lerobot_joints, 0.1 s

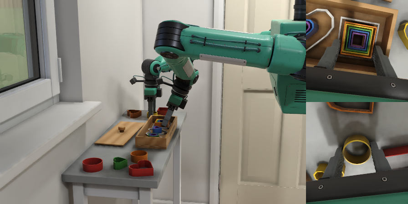R joints 85 44 -99 90 -94 78 -133, 638 -265 23, 0 0 -100, 0 -100 0, 46. L joints 99 1 -115 100 70 -68 106, 546 -92 39, 40 0 -92, 0 -100 0, 58. Torso joints 558. Base. Camera 296 1447 484, 19 -96 -23, -98 -19 -1
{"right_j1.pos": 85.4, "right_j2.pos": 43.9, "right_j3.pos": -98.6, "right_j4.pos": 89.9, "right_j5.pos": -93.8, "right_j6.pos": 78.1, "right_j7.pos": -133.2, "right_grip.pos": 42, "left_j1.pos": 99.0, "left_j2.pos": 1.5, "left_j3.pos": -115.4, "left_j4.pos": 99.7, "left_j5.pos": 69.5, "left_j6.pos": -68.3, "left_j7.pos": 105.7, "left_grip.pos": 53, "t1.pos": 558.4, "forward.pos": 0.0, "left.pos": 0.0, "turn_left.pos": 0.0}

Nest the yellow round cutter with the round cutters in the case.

{"right_j1.pos": 85.3, "right_j2.pos": 43.9, "right_j3.pos": -98.6, "right_j4.pos": 90.0, "right_j5.pos": -93.7, "right_j6.pos": 78.0, "right_j7.pos": -133.2, "right_grip.pos": 35, "left_j1.pos": 99.8, "left_j2.pos": 1.8, "left_j3.pos": -115.1, "left_j4.pos": 100.2, "left_j5.pos": 70.3, "left_j6.pos": -68.4, "left_j7.pos": 105.5, "left_grip.pos": 61, "t1.pos": 559.2, "forward.pos": 0.0, "left.pos": 0.1, "turn_left.pos": 0.0}
